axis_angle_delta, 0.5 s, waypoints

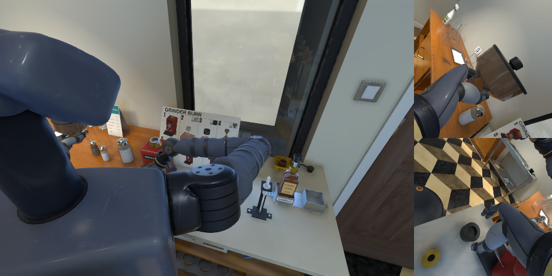R 414 -63 93, 0 0 -100, -7 100 0, 76, tips 15 1 124, 23 92 126, 6 92 126, -10 40 66, -21 39 60. L 589 173 303, 75 -66 -4, -66 -75 4, 18, tips 18 -38 124, 24 -80 129, 3 -63 127, -13 -113 120, -31 -111 98. Base. Camera -162 -162 763, 78 -18 -59, -23 -97 0

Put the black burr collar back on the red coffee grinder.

right position: -0.1 0.0 -1.4; rotation: 0.15 -0.95 -0.29 0.2; thumb: 0.0 0.0 0.0; index: 0.0 0.0 0.0; middle: 0.0 0.0 0.0; ring: 0.0 0.0 0.0; little: 0.0 0.0 0.0
left position: 0.0 0.0 0.0; gripper: 0.3; thumb: 0.3 -1.9 -0.6; index: -0.1 1.1 -0.1; middle: 0.0 0.4 -0.1; ring: 0.0 0.0 0.0; little: 0.0 -0.1 -0.1
base: 0.0 0.0 0.0
